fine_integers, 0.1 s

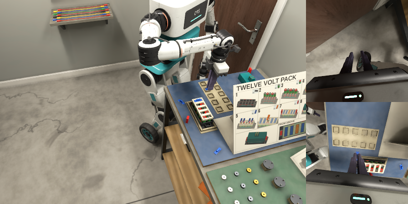R 410 -216 973, 0 0 -100, 81 -58 0, 5. L 110 331 369, 0 0 -100, 57 -82 0, 30. Base. Camera 689 -947 1672, -45 50 -74, 74 67 0
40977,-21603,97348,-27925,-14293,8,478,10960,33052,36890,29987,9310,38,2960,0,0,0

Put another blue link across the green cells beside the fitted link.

41749,-27002,97233,-27753,-14726,31,0,10957,33053,36899,29991,9311,36,2960,-1,-1,0
